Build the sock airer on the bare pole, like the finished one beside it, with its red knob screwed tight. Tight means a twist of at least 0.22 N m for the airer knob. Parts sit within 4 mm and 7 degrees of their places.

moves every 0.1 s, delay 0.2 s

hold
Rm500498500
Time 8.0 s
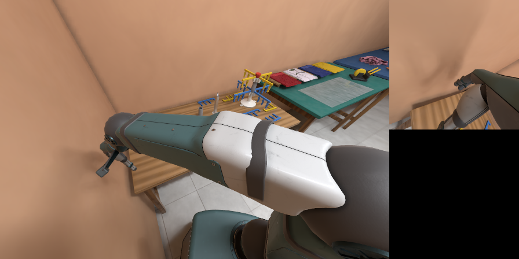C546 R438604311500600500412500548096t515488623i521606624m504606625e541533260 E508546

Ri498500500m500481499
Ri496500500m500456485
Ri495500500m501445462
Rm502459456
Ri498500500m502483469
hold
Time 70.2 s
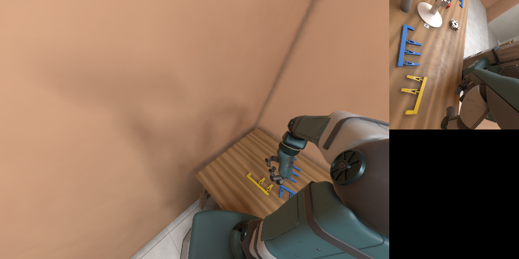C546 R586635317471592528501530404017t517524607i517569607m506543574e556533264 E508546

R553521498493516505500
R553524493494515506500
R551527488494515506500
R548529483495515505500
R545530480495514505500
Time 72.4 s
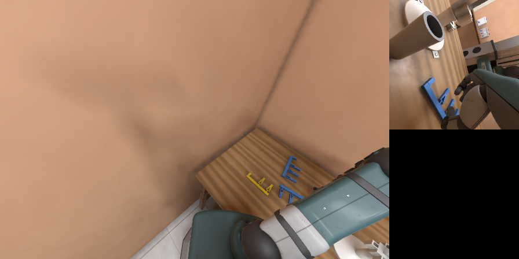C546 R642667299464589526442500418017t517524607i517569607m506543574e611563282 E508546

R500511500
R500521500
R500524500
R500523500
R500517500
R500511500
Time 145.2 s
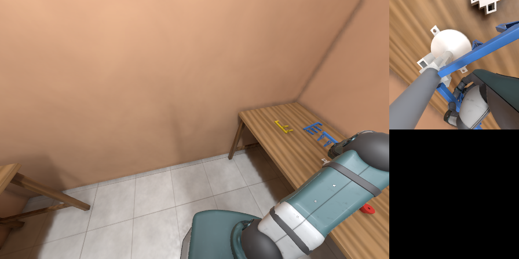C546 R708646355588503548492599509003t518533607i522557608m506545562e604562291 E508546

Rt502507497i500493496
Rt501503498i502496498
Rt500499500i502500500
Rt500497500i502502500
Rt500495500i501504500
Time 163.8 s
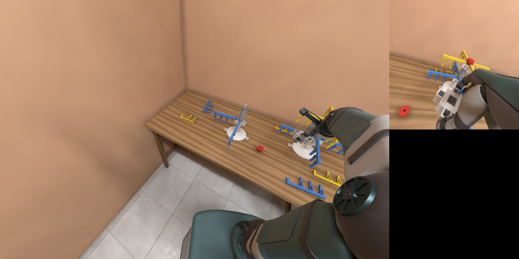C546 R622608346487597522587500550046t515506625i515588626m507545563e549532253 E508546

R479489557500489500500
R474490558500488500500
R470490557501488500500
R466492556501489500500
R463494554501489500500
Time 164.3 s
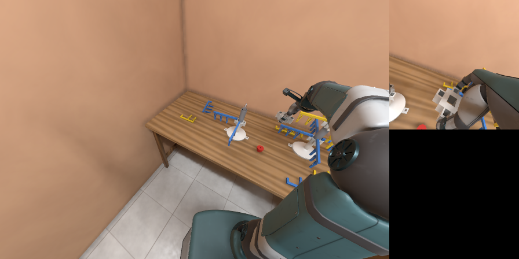C546 R612602374483597518575501566046t515506625i515588626m507545563e558533266 E508546

R460495551501489500500
R458495548501489500500
R459497542501490500500
R463499535501492500500
R469503526500493500500
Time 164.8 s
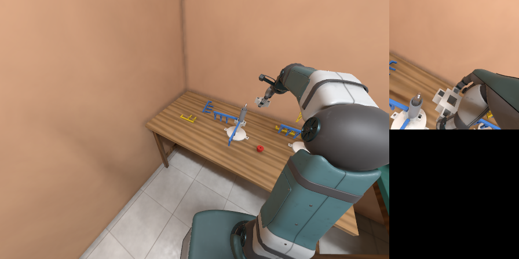C546 R593599401480597515560500580046t515506625i515588626m507545563e561538283 E508546

R475507519500495500500
R485511511
R494512504
R499509500
hold
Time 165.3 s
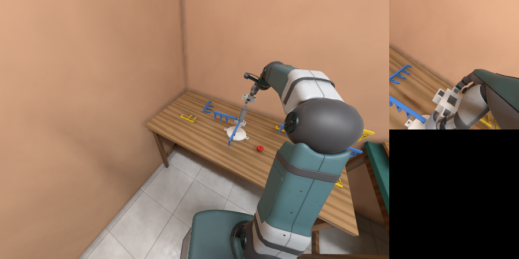C546 R581603411479597513552500585046t515506625i515588626m507545563e560541292 E508546

hold
R500499500500500500500
R500501500
R499507500
R499513499501499500500
R499514499
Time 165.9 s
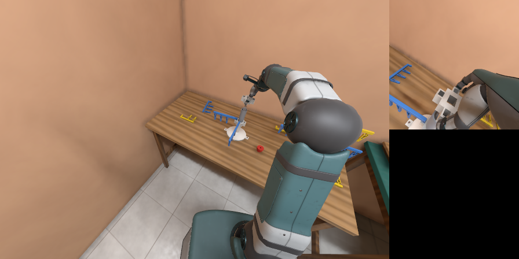C546 R581605411479597513552500585046t515506625i515588626m507545563e560542293 E508546

R500512499500500500500
R500510500
R500508500
R500507500
R500506500
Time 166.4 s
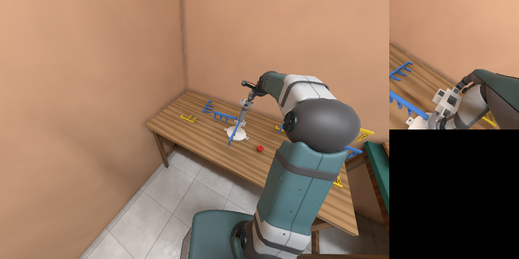C546 R580611411479597513552500585046t515506625i515588626m507545563e560542294 E508546

R500504500
hold
hold
R500505500
R500510500
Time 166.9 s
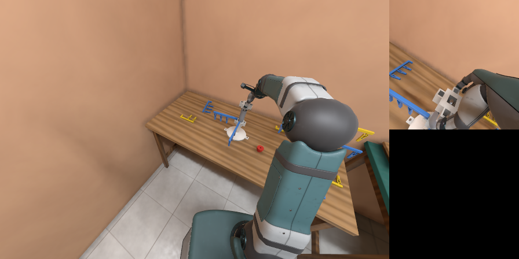C546 R580614411479597513552500585046t515506625i515588626m507545563e560542294 E508546

R500510500
R500507499
R500506499
R500505500
hold
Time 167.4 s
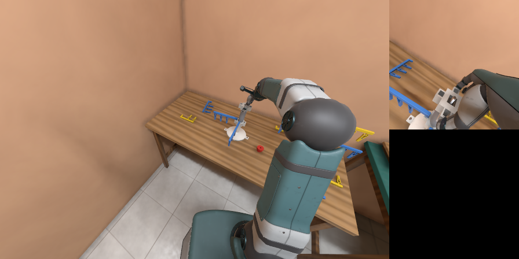C546 R580617411479597513552500585046t515506625i515588625m507545563e560543295 E508546

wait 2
R500500500t500509500i500491500
Rt499500500i500499500
Rt500498500i500502500
Rt500496500i500504500
Rt500492500i500508500m500499503
Rm500499507
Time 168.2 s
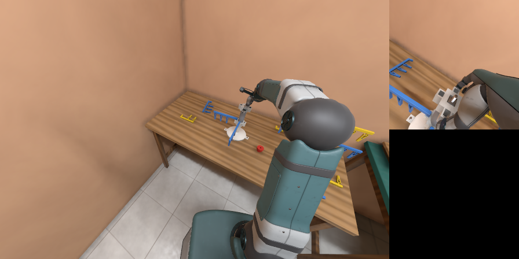C546 R580619411479597513552500585049t515504625i515590625m507545563e560543295 E508546

Rm500498507
Rm500500506
Rm500500505
hold
hold
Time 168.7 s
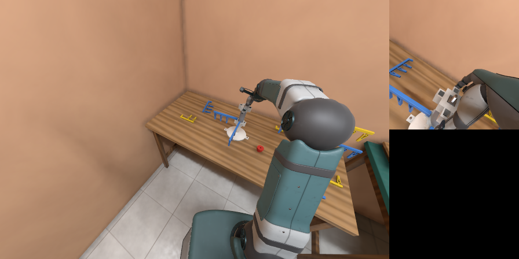C546 R580619411479597513552500585059t515496624i515598625m507543571e560543295 E508546

hold
R501497499
R502492499
R503486498
R504482497500501500500
R504481497
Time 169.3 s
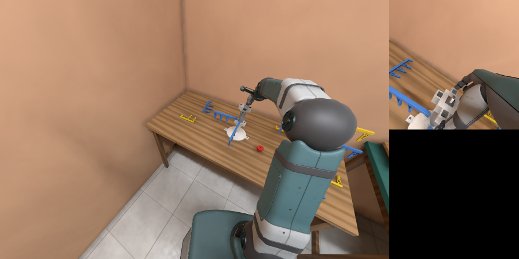C546 R581616411479597513552500585060t515496624i515598625m507543574e560543295 E508546

R504481498
R503487498
R502494499
hold
hold
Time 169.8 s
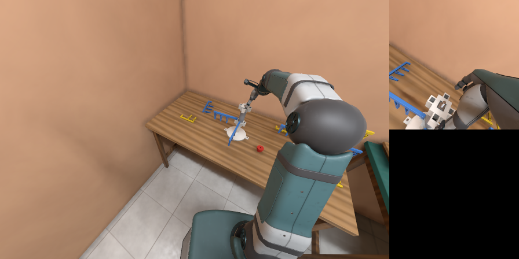C546 R582608410479597513553500585060t515496624i515598625m507543574e560541292 E508546

hold
hold
Rt500498500i500502500
Rt500495499i500505499
Rt500493499i500507499
Rt501494499
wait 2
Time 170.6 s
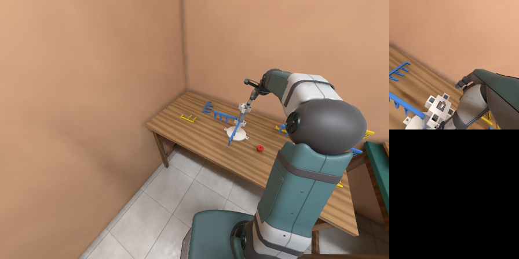C546 R583608410479597513553500585068t514490624i515604624m507543574e560541292 E508546

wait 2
Rt500510501i500485501
Rt500511501i500483498
Rt500513500i500486495
Rt500510496i501486483
Rt500511489i501489485
Rt500512484i501490490
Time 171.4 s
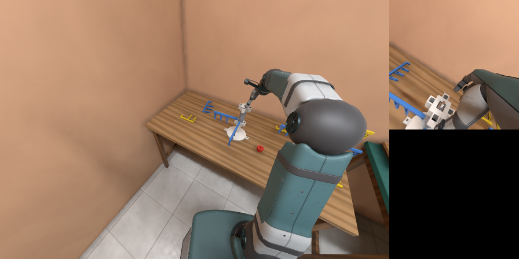C546 R583608410479597513553500585051t516500624i515588622m507543574e560541292 E508546

Rt500510486i501492497
Rt501512492i501495500
Rt500504499i500499500
Rt500503499i500496499m500500499
Rt500502499i500498500m500500501
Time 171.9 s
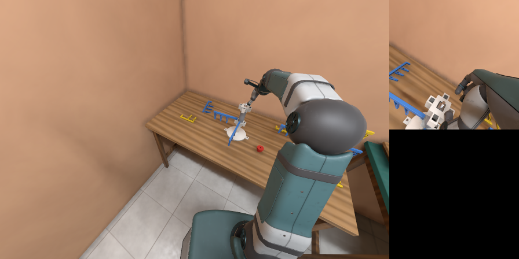C546 R583608410479597513553500585025t516518607i517571608m507543574e560541292 E508546

Rt501503499
Rt501503500
Rt500502499i500497499m500500499
Rt500502500i500501500m499500500
Rt500501500i500501500
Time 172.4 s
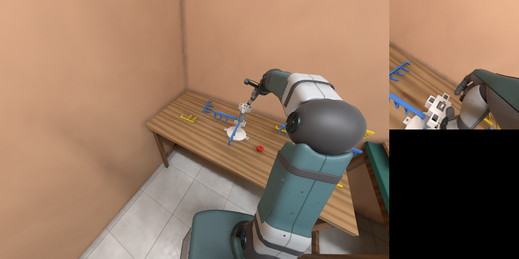C546 R583608410479597513553500585018t517524606i517569607m507543574e560541292 E508546

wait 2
R500499500m501500500
R500494500e500495500
R500488500e500488500
R500482500e500481500
R500478500e500478500
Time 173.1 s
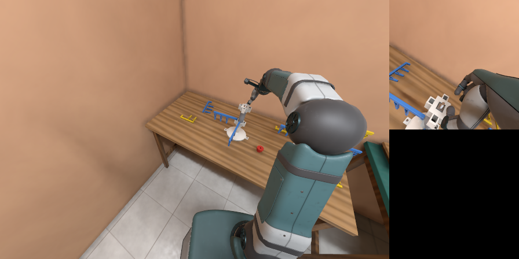C546 R583607410479597513553500585017t517525606i517570607m506543574e560542292 E508546

R501474500e500477499
R501474499e500478499
R500477499e500479499
R500479500e500479500
R500479500e500479500
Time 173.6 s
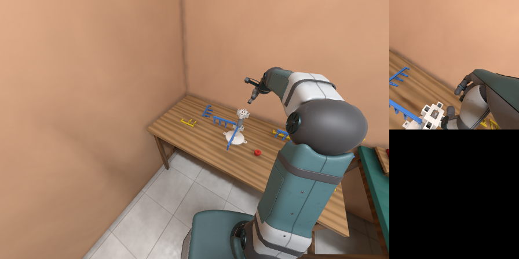C546 R583606410479597513553499585017t517525606i517570607m507543574e560542292 E508546

R500479500e500479500
R500479500e500479500
R500480500e500479500
R500481500e500479500
R500480500e500479500
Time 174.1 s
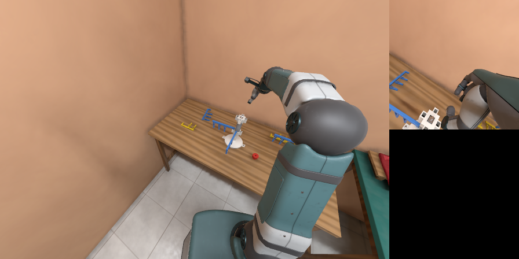C546 R583606410479597513553500585017t517525606i517570607m507543574e560542292 E508546

R500478500e500479500
R500479500e500479500
R500480500e500479500
R500484500e500479501
R500489500e500484501
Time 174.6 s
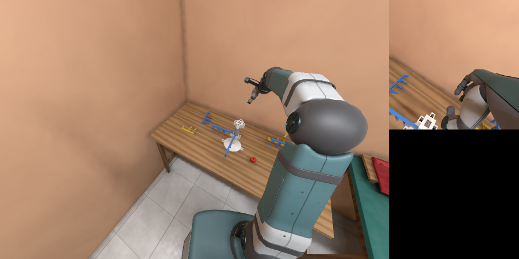C546 R583606410479597513553500585017t517525606i517570607m507543574e560542292 E508546

hold
hold
hold
hold
hold
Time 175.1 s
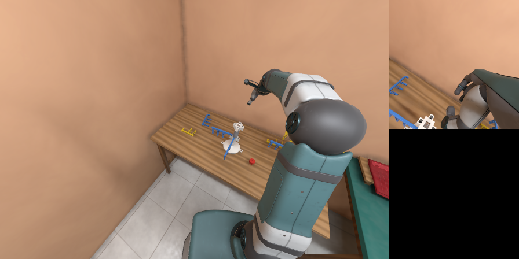C546 R583608410479597513553500585017t517525606i517570607m507543574e560541292 E508546

R509510499500500499500
R519521497500500497500
R527530495499500496500
R531536492499499495500
R534540489499499494500
R538544485498499494500
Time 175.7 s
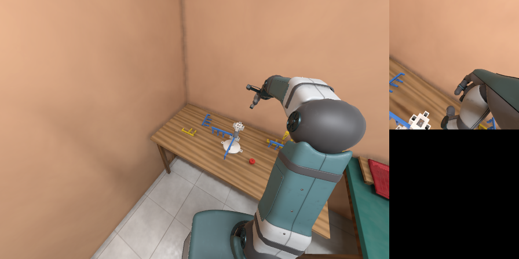C546 R590616409483598513553498585017t517525606i517570607m507543574e562542294 E508546

R539545482498499493500
R538546479498499493500
R537545475498500493500
R536545472498500493500
R534545469497499493500
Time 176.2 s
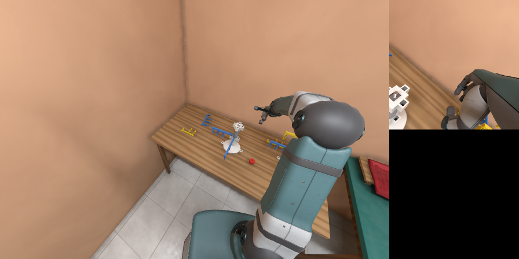C546 R609639400494599510551495586017t517525606i517570607m507543574e569546298 E508546

R533544467497499493500
R531542464497499493500
R528541461496499493500
R526540458496500493500
R523540456496500493500
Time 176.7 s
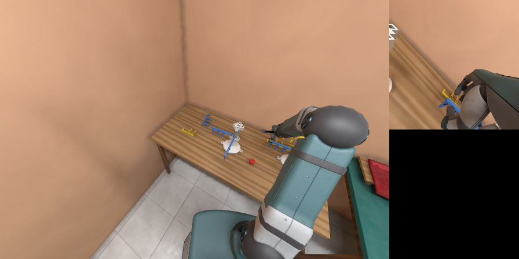C546 R627663384507600505549493587017t517525606i517570607m507543574e579551301 E508546

R521539454496499493500
R518537452495499493500
R515535449495500494500
R512534447494500494500
R508532446494499493500
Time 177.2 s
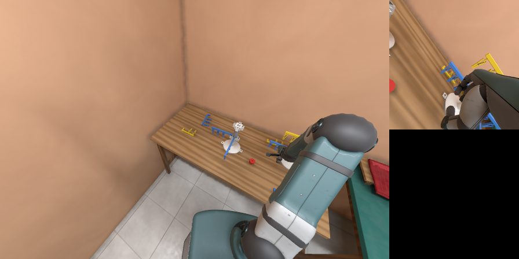C546 R639684360519598498547493588017t517525606i517570607m507543574e590558301 E508546

R505530446494499493500
R502525449494499494500
R500520453495500495500
R498516460495500496500
R497513468496500496500
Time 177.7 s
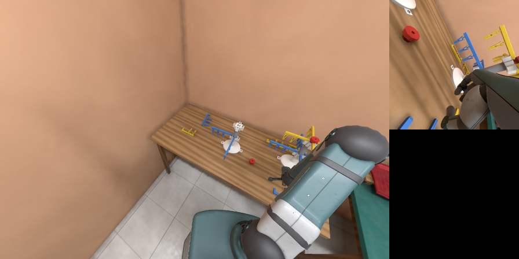C546 R642701332531594488545497589017t517525606i517570607m507543574e602565299 E508546

R498509476497500497500
R498506482497500498500
R499502490
hold
hold
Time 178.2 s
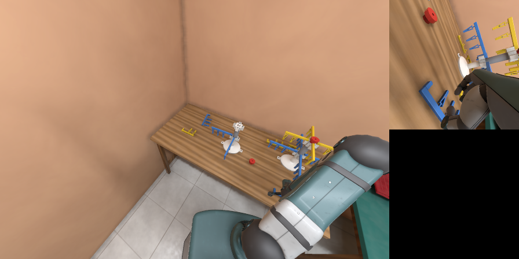C546 R641707316537591482545500589017t517525606i517570607m507543574e608569296 E508546

hold
R500511500
R500522500
R501525500
R501523500
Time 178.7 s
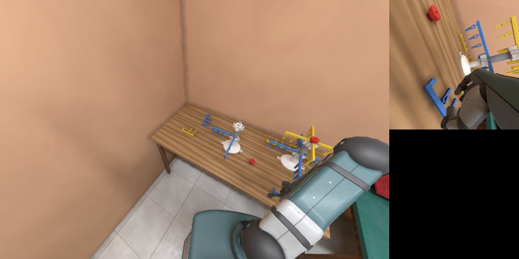C546 R641710316537591482545500589017t517525606i517570607m507543574e609571296 E508546

R500517500
R499511500
R500508500
R500507500
hold
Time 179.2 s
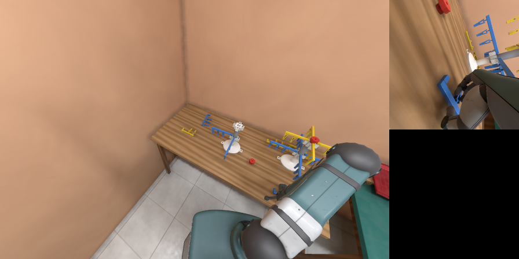C546 R641720315537591482545500589017t517525606i517570607m507543574e614581299 E508546

hold
R499500500
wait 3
Rt501505500i501495500
hold
Ri500495500
Rt500502500i500495500
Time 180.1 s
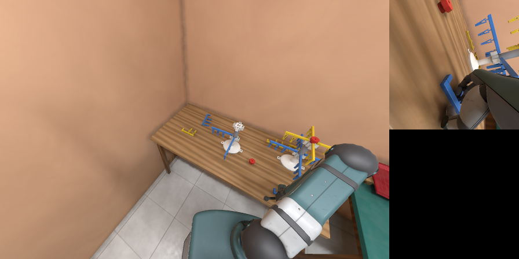C546 R641721315537591482545500589016t517526606i517569607m507543574e615583300 E508546

Ri500495500
Rt500502500i501495500
Rt500503500i500495501
Rt500503500i500495501
Rt500504500i500495500
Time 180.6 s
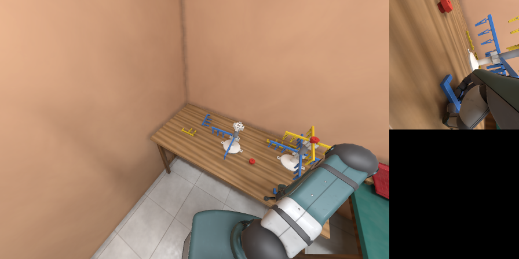C546 R641721315537591482545500589007t518530607i518561607m507543574e615583300 E508546

Rt501503497i501496497m500500499
Rt501509495i502492494m500500497
Rt502513492i503488491
Rt501509496i502491495m500500497
Rt500504498i501495497m500500497
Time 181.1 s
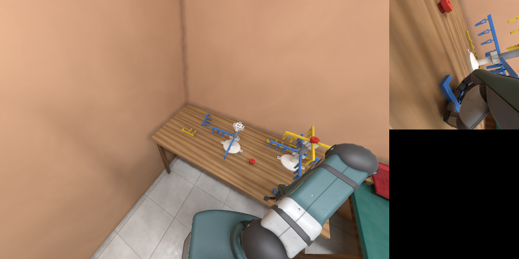C546 R641721315537591482545500589003t518533606i519558607m507543573e615583300 E508546

Rm500500497
Rt500505497i501493496m500500497
Rt500504498i501494497m500500497
R501496500m500500497
R501487500m500500497
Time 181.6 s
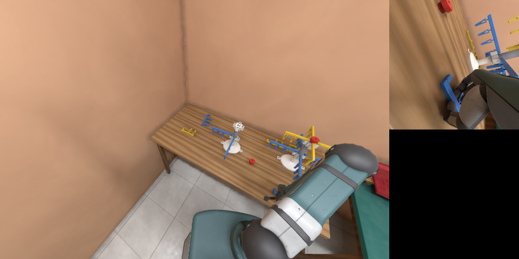C546 R641721315537591482545500589003t518533606i519558607m507544568e615583300 E508546

R497478502500499501500m500500497
R492472505499498502500
R481473511498496505500
R466478518496494509500m500501499
R453482521494492512500
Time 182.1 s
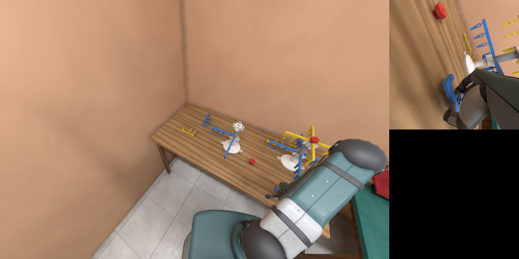C546 R640713316536592481544501590003t518533606i519558608m507544564e610574298 E508546

R444482520492491513500t500506497i502492496
R439481517491490514500t500507496i502491495m500501500
R436481514489490514500t500509495i501490494
R435482512488489514500t500510494i501489493
R435483510486489513500t500512493i502487492
